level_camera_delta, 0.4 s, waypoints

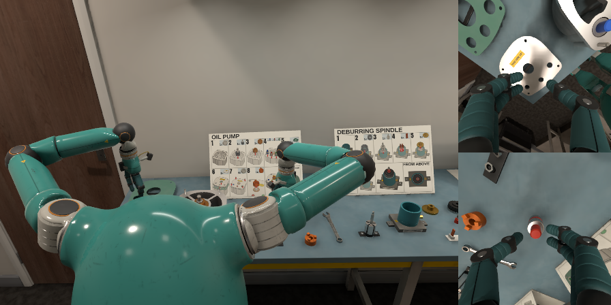R 178 742 964, 1 100 0, -57 0 82, 37, tips 0 -28 146, 12 26 147, -12 28 147. L -380 624 935, -1 100 2, 61 2 -80, 38, tips 0 28 146, 12 -27 146, -12 -27 147. Base. Camera 828, -3 46 89, 100 6 0

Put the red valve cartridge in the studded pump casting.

R500516500500500500501t500500500i500501500m500500500 L501499499500500500501t500500500i500500500m500500500 B500500500
